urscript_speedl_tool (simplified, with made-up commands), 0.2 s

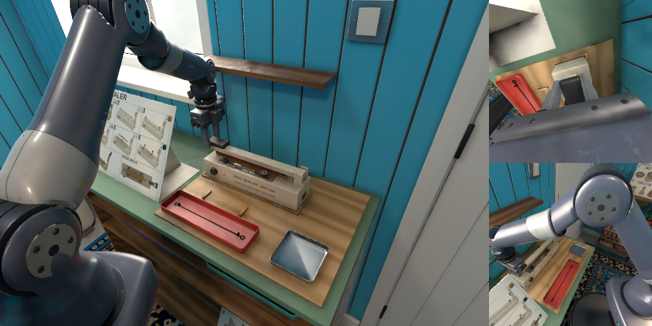R -133 470 780, 1 100 -1, 56 0 83, 38. Base. Camera 600, -3 59 81, 100 6 0

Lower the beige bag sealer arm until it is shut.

speedl(in_tool([-0.003, 0.004, -0.007, -0.02, -0.08, 0.00]), a=5)
rq_move(195)
set_base([0.000, 0.000, 0.00])
